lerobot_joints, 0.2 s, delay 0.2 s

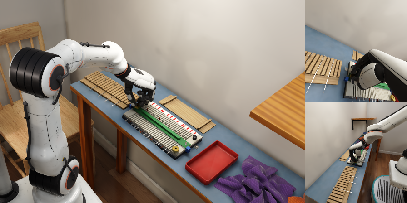R joints -31 -7 126 -53 46 58, 516 186 62, 1 0 -100, 98 -21 1, 7, tips 22 52 177, 33 81 178, 9 79 177, -14 57 94, -30 56 84. Torso joints 339. Base. Camera -182 -648 936, 53 57 -62, 77 -63 8
{"j1.pos": -31.1, "j2.pos": -7.0, "j3.pos": 125.8, "j4.pos": -52.6, "j5.pos": 46.1, "j6.pos": 58.0, "grip.pos": 5, "thumb_x.pos": 21.5, "thumb_y.pos": 51.8, "thumb_z.pos": 176.7, "index_x.pos": 33.1, "index_y.pos": 81.2, "index_z.pos": 177.6, "middle_x.pos": 8.8, "middle_y.pos": 79.2, "middle_z.pos": 177.1, "ring_x.pos": -13.9, "ring_y.pos": 57.1, "ring_z.pos": 93.9, "little_x.pos": -30.3, "little_y.pos": 55.9, "little_z.pos": 84.3, "t1.pos": 339.4, "forward.pos": 0.0, "left.pos": 0.0, "turn_left.pos": 0.0}

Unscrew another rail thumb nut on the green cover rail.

{"j1.pos": -32.6, "j2.pos": -6.2, "j3.pos": 124.0, "j4.pos": -54.7, "j5.pos": 52.0, "j6.pos": 61.8, "grip.pos": 12, "thumb_x.pos": 21.8, "thumb_y.pos": 51.8, "thumb_z.pos": 176.6, "index_x.pos": 33.1, "index_y.pos": 81.0, "index_z.pos": 177.5, "middle_x.pos": 9.8, "middle_y.pos": 98.2, "middle_z.pos": 184.1, "ring_x.pos": -13.9, "ring_y.pos": 57.0, "ring_z.pos": 93.9, "little_x.pos": -29.9, "little_y.pos": 56.1, "little_z.pos": 83.8, "t1.pos": 339.0, "forward.pos": 0.2, "left.pos": 0.0, "turn_left.pos": 0.0}
